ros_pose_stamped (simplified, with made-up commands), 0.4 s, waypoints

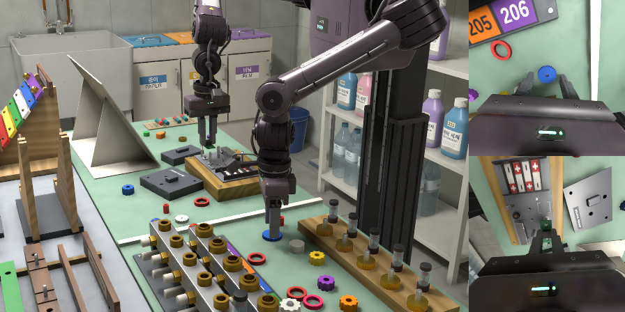R 472 -31 102, 0 -1 -100, 100 1 0, 16. L 470 335 30, 0 0 -100, -33 -94 0, 53. Base. Camera 981 1291 613, -38 -85 -37, -91 40 0
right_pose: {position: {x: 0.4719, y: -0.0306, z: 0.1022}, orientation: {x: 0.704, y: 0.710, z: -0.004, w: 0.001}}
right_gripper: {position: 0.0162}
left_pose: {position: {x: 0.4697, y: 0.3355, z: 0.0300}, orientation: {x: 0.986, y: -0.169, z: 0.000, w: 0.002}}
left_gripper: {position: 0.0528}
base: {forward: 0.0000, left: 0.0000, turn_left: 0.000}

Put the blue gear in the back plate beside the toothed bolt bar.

right_pose: {position: {x: 0.4722, y: -0.0309, z: 0.0964}, orientation: {x: 0.701, y: 0.713, z: 0.000, w: 0.001}}
right_gripper: {position: 0.0095}
left_pose: {position: {x: 0.4697, y: 0.3343, z: 0.0305}, orientation: {x: 0.986, y: -0.169, z: 0.000, w: 0.002}}
